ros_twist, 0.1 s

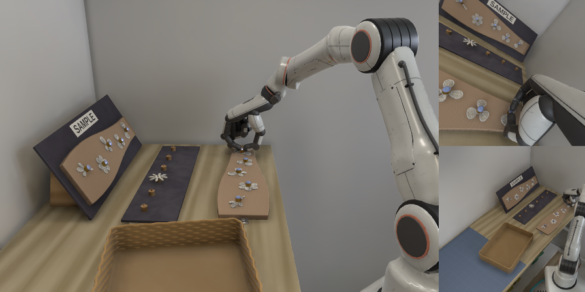R -42 -675 20, 1 -2 -100, 57 -82 2, 0, tips 23 50 154, 26 78 156, 9 64 90, -14 61 80, -31 59 72. Base. Camera 699 259 482, -54 -77 -35, -82 58 -1

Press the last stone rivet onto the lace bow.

twist: {linear: {x: -0.001, y: 0.007, z: 0.028}, angular: {x: 0.00, y: 0.00, z: 0.00}}
gripper: {position: 0.000}
thumb: {thumb_x: 0.000, thumb_y: 0.000, thumb_z: 0.000}
index: {index_x: 0.000, index_y: 0.000, index_z: 0.000}
middle: {middle_x: 0.000, middle_y: 0.000, middle_z: 0.000}
ring: {ring_x: 0.000, ring_y: 0.000, ring_z: 0.000}
little: {little_x: 0.000, little_y: 0.000, little_z: 0.000}
cmd_vel: {linear: {x: 0.000, y: 0.000}, angular: {z: 0.00}}
